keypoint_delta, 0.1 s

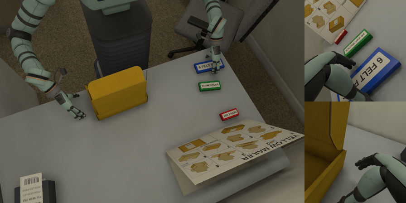R -257 895 336, 46 87 17, 36 0 -93, 81, tips 13 -11 103, 18 89 104, 4 90 105. L 354 940 592, 0 100 0, -27 0 96, 81, tips 13 9 104, 18 -87 105, 3 -88 105. Base. Camera 1760, 6 93 38, 100 -6 0

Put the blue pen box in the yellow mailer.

R500500500t500500500i500500500m499500500 L501507500499501500500501500t500499500i500500500m500500500 B500500500
